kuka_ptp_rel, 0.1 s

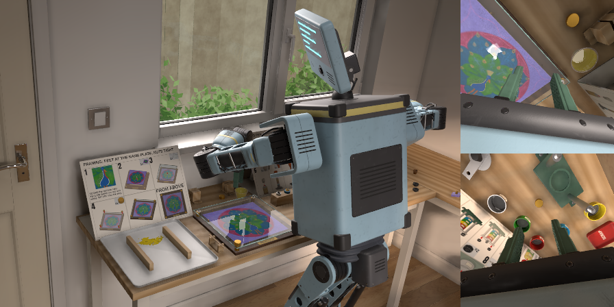R joints 61 86 -57 75 91 -78 -75, 363 -677 195, 0 0 -100, -89 46 -1, 46. L joints 75 21 -74 88 63 -93 -84, 479 86 127, -1 0 -100, 56 -83 0, 46. Torso joints 485. Base. Camera -1055 1233 1051, 75 -54 -38, -55 -83 8

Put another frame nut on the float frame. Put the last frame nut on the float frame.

R: PTP_REL {A1 -0.81, A2 -1.03, A3 -0.38, A4 -0.76, A5 -0.24, A6 1.26, A7 -4.18}
L: PTP_REL {A1 0.59, A2 -1.67, A3 0.68, A4 -4.55, A5 -0.14, A6 0.50, A7 0.87}
